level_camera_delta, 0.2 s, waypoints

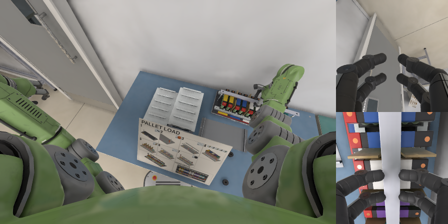R 552 712 439, 0 100 0, 36 0 93, 18, tips 19 -17 130, 18 17 130, -18 17 130, -18 -17 130. L -519 439 301, -32 87 38, -76 0 -65, 17, tips 18 16 146, 18 -17 147, -18 -17 146, -18 16 146. Base. Head 0 62. Camera 823, 0 88 47, 100 0 0

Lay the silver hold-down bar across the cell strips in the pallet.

R501504499500500500485t500515490i500475483m500474483r500527482 L500500500500500500501t500500500i500500500m500500500r500500500 B500500500 E501500
